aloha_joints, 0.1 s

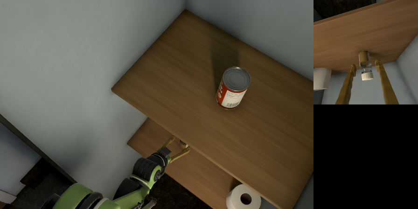R joints -45 38 163 -15 41 20, 590 485 72, 65 41 -64, -53 85 0, 62. Torso joints 12. Camera 386 121 1317, 12 41 -90, 95 -30 -1
[-0.784, 0.660, 2.847, -0.269, 0.717, 0.341, 0.65, 0.012]

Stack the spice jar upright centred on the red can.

[-0.774, 0.715, 2.845, -0.259, 0.716, 0.327, 0.65, 0.012]
